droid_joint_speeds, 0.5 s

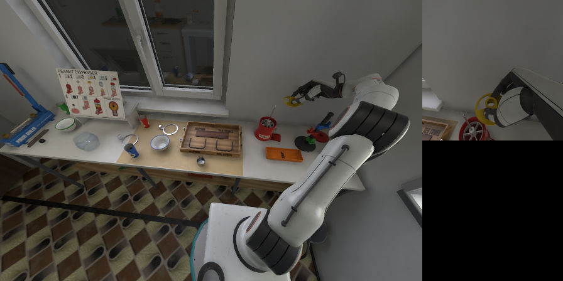R joints 37 42 64 35 75 -59, 759 -242 1090, 9 62 -78, 99 -12 2, 11, tips 24 50 177, 21 102 178, 9 64 90, -14 60 81, -31 58 73. Torso joints 529. Base. Camera 17 163 1589, 61 7 -79, 11 -99 0

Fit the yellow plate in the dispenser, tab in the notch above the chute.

[-0.12, -0.22, 0.36, 0.08, -0.08, -0.10, 1.00, 0.000, 0.004, -0.001, 0.001, -0.004, 0.000, 0.000, 0.000, 0.000, 0.000, 0.000, 0.000, 0.000, 0.000, 0.000, 0.000, 0.000, 0.000, 0.000]
